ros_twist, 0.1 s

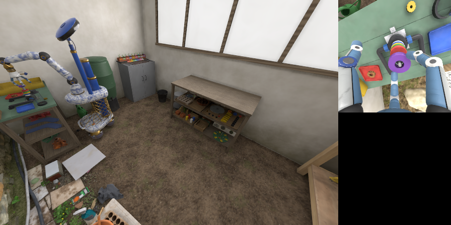R 497 -136 992, 0 -1 -100, 77 64 -1, 88, tips 0 -82 147, 32 19 147, -32 18 147. Base. Camera 250 1924 1591, -60 -53 -60, -69 73 4

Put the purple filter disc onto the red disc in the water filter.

twist: {linear: {x: 0.000, y: -0.002, z: -0.086}, angular: {x: 0.00, y: 0.00, z: 0.00}}
gripper: {position: 0.073}
thumb: {thumb_x: 0.000, thumb_y: 0.000, thumb_z: 0.000}
index: {index_x: 0.000, index_y: 0.000, index_z: 0.000}
middle: {middle_x: 0.000, middle_y: 0.000, middle_z: 0.000}
cmd_vel: {linear: {x: 0.000, y: 0.000}, angular: {z: 0.00}}
